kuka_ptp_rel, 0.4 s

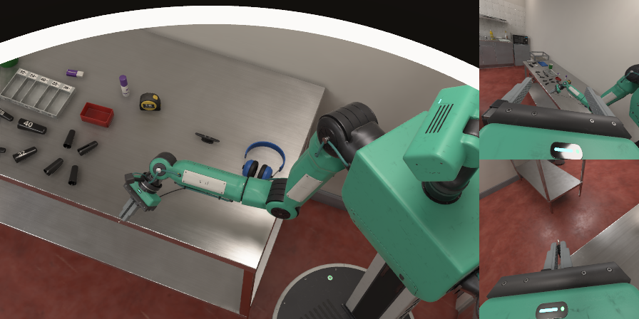R joints 10 8 50 80 -139 67 -66, 552 -587 71, 75 8 -65, 12 -99 2, 7. L joints 65 37 -44 101 126 -56 139, 580 36 633, -5 -99 -13, -100 5 3, 110. Torso joints 888. Camera 733 225 1750, -30 -41 -86, -83 55 3

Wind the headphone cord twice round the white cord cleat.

R: PTP_REL {A1 4.36, A2 7.51, A3 3.64, A4 -17.72, A5 3.27, A6 -7.91, A7 -5.58}
R: GRIP(0.0)
L: PTP_REL {A1 -0.12, A2 0.06, A3 0.02, A4 0.08, A5 0.00, A6 0.03, A7 -0.08}
SET_torso({t1 1.0})
